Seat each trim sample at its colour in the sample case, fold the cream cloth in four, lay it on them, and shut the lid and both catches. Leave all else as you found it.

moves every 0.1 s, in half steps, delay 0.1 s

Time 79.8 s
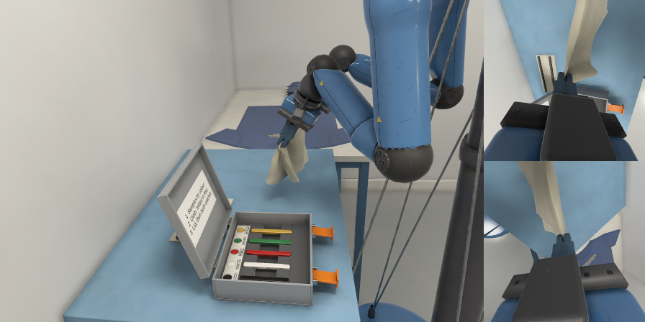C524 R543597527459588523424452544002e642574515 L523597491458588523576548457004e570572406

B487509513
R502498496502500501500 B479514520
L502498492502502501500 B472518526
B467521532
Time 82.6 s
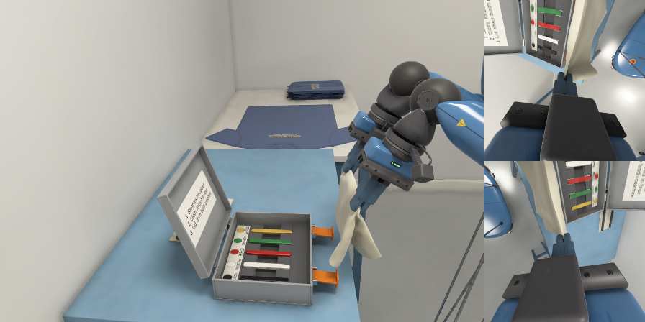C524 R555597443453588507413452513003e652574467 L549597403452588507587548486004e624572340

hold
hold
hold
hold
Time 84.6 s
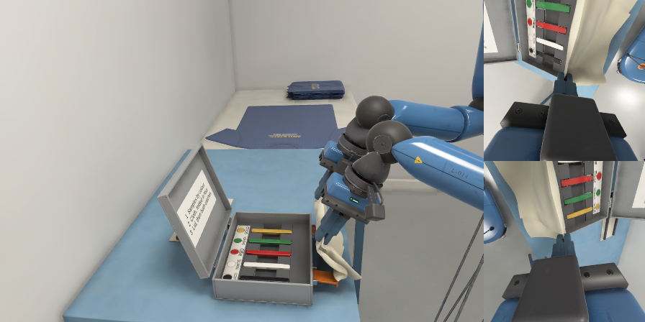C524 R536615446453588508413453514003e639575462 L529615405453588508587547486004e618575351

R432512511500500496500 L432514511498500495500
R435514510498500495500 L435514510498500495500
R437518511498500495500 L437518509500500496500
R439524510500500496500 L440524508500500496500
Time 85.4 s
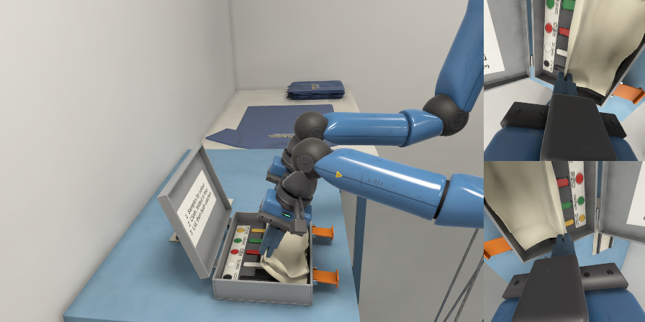C524 R509626450461592506409461515002e611571458 L502626409461592506591540485004e595574366

R459530507500500496500 L459530507500498496500
R463528507498500495500 L462528506500500496500
R466526506498500495500 L466526506500500496500
R473520505500500496500 L473520505500500496500
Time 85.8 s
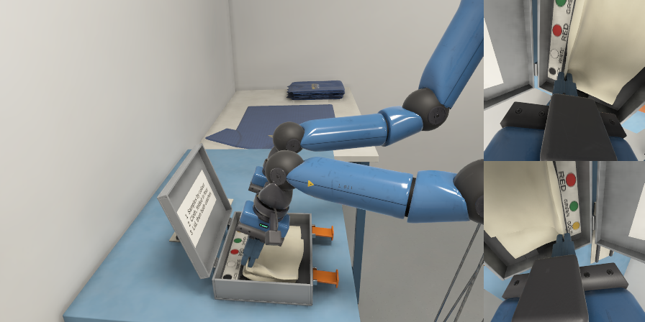C524 R500632451465594505408465515002e600566457 L494632411465593506592536485004e585571371

R483512503 L483514503
R493504501 L493506501
hold
L502498501500500500500
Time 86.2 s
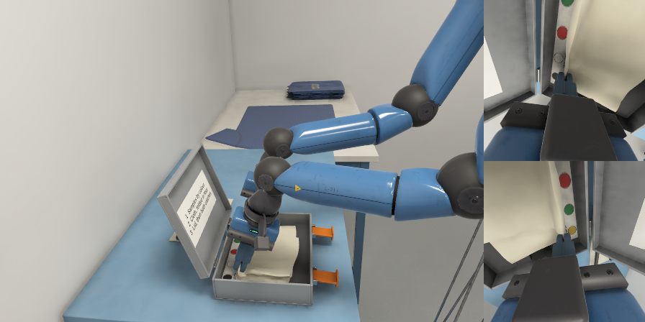C524 R498634452466594506407465515002e596565457 L491634411466594506593535485004e582570372

R500500500
L500500500
hold
hold
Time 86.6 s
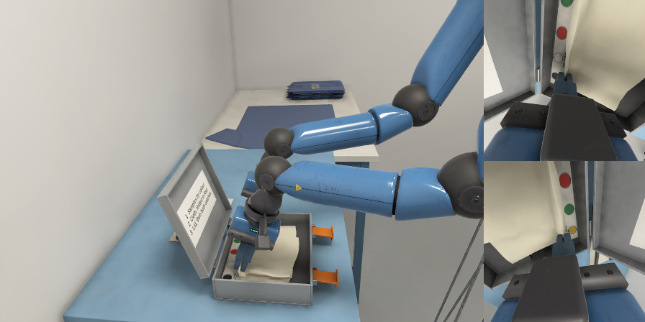C524 R498634452466594506407465515002e596565457 L491634411466594506593535485004e582570372

hold
hold
R501498503
hold
R500500500
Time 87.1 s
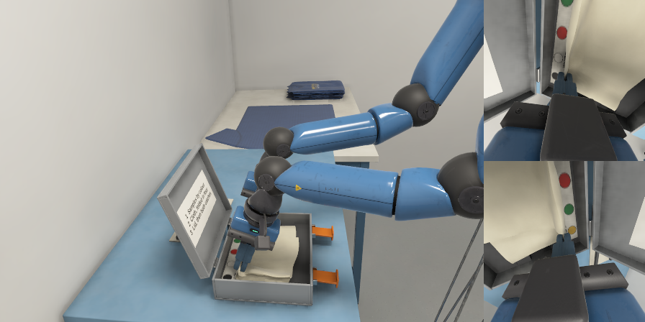C524 R498634452466594506407465515002e596565457 L491634411466594506593535485004e582570372

hold
hold
R500498500500500500522 L500498500500500500520
R500496500
L500498500
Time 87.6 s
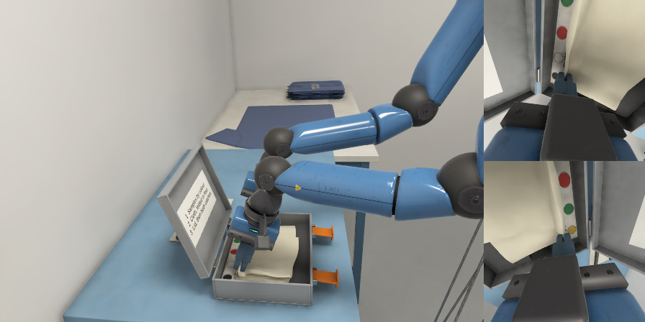C524 R498634452466594506407465515007e596565457 L491634411466594506593535485004e582570372

hold
hold
R500498500 L500496500
R504486500 L505484498
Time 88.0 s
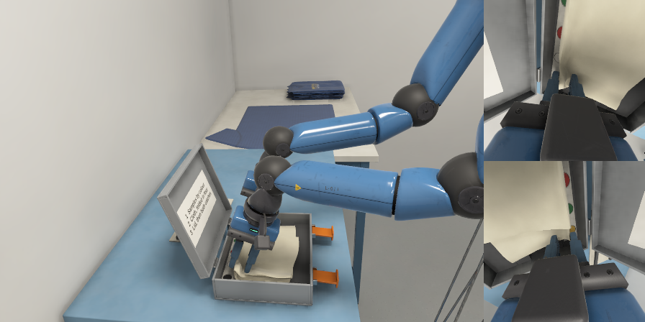C524 R498634452466594506407465515024e596565457 L491634411466594506593535485024e582570372

R510472498 L510468498
R518456495501500498500 L514448498
R523446494500500496516 L517428497
R527454486498500490500 L509412495499500502500
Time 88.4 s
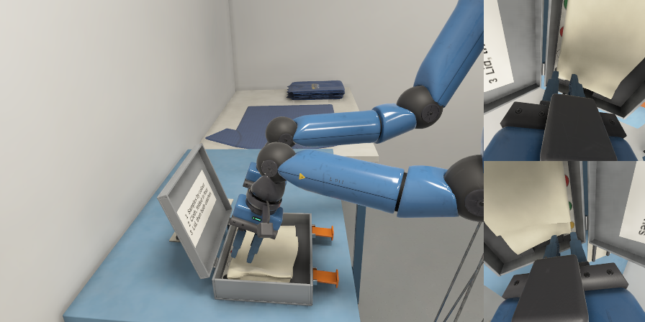C524 R501625451467594506407467515024e600566457 L494623411466594506593535485024e585571370

R531474477497500483500 L497400496500500504500
R536494468496500476500 L486392497502500505500
R538506463494500471500 L477386497502500505500
R536512462495500469500 L474384498501500507500
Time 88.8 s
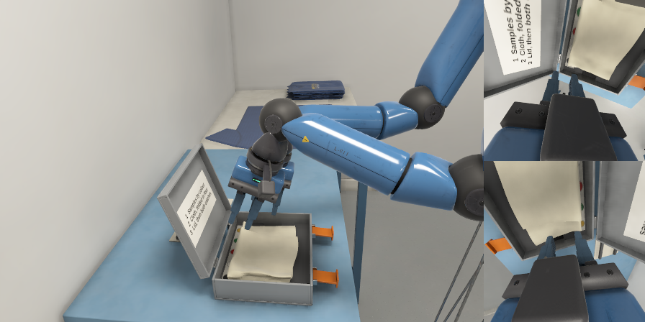C524 R509622445483599503403483516040e598565455 L492599410462592507591539485024e582570372

R535510466496500471500 L472388502499500506503
R528506474496500480500 L464406509500500504500
R517504484497500487500 L454426522
R507502495 L438454536
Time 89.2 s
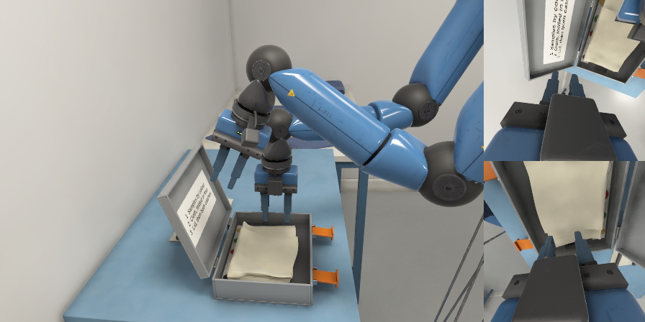C524 R514624439499600500401499516040e594563453 L484579412458591507589542486027e571565377

R501500498 L424478550
L416492557
L414498558500500500500
L420500554
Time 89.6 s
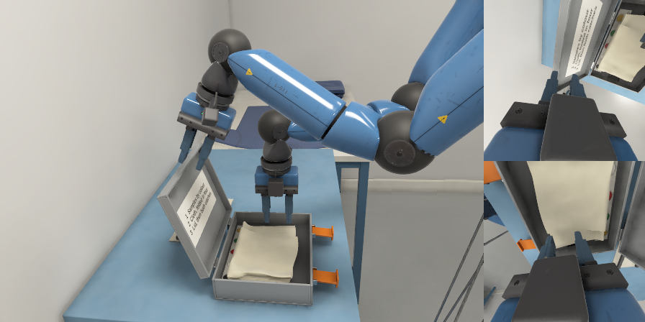C524 R515624439500600500401500516040e593563453 L466576424459591507590541485027e556553386

L431498549500500500500
L452498534
L470498521500500500500
L487500509
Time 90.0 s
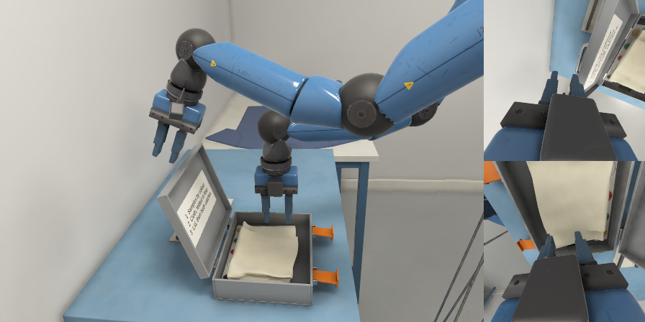C524 R514624439500600500401500516040e593563453 L454576431460591506590540485027e546541391

hold
hold
hold
R501508498
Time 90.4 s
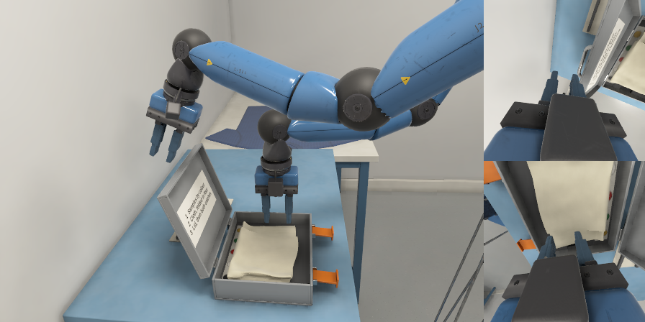C524 R515624439500600500401500516040e593563453 L454576432460591506590541485027e546541392

R502520496
R503536495
R504546493
R504548493
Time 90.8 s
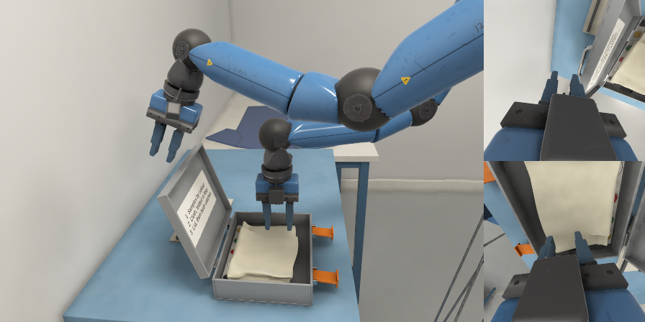C524 R515632438500600500401500516040e593563453 L454576432460591506590541485027e546541392

R504540493
R502526496
R500514500
hold
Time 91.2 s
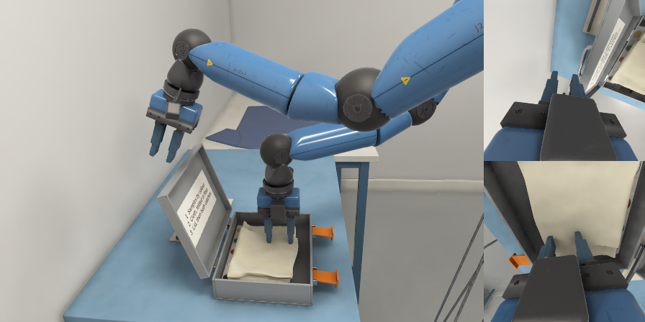C524 R515637437500600500401500516040e592562452 L454576432460591506590541485027e546541392

R502506501
hold
hold
R502504501501500498490
